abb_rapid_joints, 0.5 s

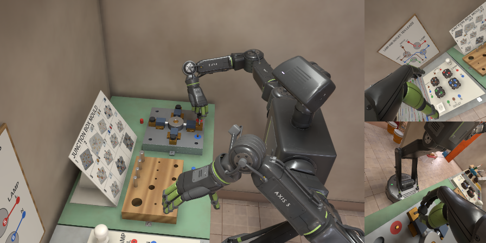R joints 94 77 -101 90 -54 94 71, 352 -397 132, 0 0 -100, -50 86 0, 20, tips 15 30 124, 24 64 125, 6 65 125, -10 43 56, -22 42 51. L joints 13 114 30 103 112 -88 24, 352 389 471, 0 0 -100, -100 0 0, 96, tips 15 12 123, 21 -106 124, 4 -106 125, -13 -107 122, -28 -104 102. Torso joints 424. Base. Camera 349 936 1173, 5 -77 -63, -100 -9 3
T_ROB_R: MoveAbsJ [94.0,77.3,-101.3,90.0,-53.9,94.4,71.3], vmax, fine, tool0;
T_ROB_R: g_MoveTo 19.8;
T_ROB_R: Set_thumb [15.2,29.9,123.9];
T_ROB_R: Set_index [24.4,64.4,125.3];
T_ROB_R: Set_middle [6.4,65.0,125.1];
T_ROB_R: Set_ring [-10.4,42.6,55.9];
T_ROB_R: Set_little [-22.1,42.0,50.8];
T_ROB_L: MoveAbsJ [12.6,113.9,29.9,102.9,112.0,-88.5,23.8], vmax, fine, tool0;
T_ROB_L: g_MoveTo 96.0;
T_ROB_L: Set_thumb [15.0,12.0,123.1];
T_ROB_L: Set_index [21.1,-105.7,124.2];
T_ROB_L: Set_middle [4.0,-106.2,125.3];
T_ROB_L: Set_ring [-12.6,-106.9,121.5];
T_ROB_L: Set_little [-28.2,-104.4,102.2];
Set_torso [424.1];
Set_base [0.0,0.0,0.0];

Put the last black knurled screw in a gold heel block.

T_ROB_R: MoveAbsJ [93.2,77.0,-101.5,89.6,-53.9,93.9,70.8], vmax, fine, tool0;
T_ROB_R: g_MoveTo 5.1;
T_ROB_R: Set_thumb [17.4,50.3,116.9];
T_ROB_R: Set_index [22.0,52.9,121.9];
T_ROB_R: Set_middle [6.0,55.2,121.5];
T_ROB_R: Set_ring [-10.1,42.5,56.2];
T_ROB_R: Set_little [-21.6,42.0,50.6];
